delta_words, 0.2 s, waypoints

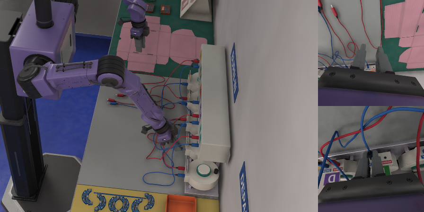R 213 1466 1265, 57 82 -4, 7 0 100, 11. L 34 1330 1755, 13 99 -5, 38 0 92, 27. Base. Camera 2329, 6 70 71, 100 -9 0

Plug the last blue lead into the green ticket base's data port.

R right 14 near 1 ccw 1 close 11 L right 0 tipaway 0 B500500500
